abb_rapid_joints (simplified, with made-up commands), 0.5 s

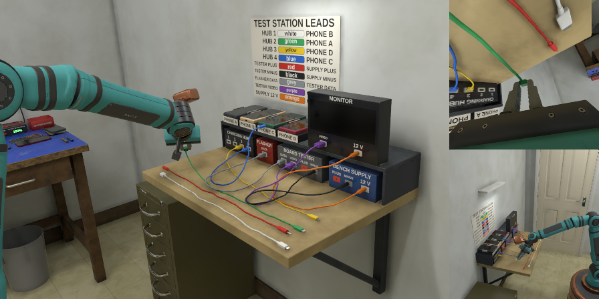R joints -13 11 104 56 37 -78, 820 288 79, 46 61 -65, -80 60 1, 15. Camera 67 -878 535, 59 74 -33, 77 -64 -7
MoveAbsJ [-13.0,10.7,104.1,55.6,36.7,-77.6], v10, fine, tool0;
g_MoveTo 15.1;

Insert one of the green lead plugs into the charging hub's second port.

MoveAbsJ [-17.0,11.8,102.0,28.7,19.4,-35.2], v300, fine, tool0;
g_MoveTo 0.0;
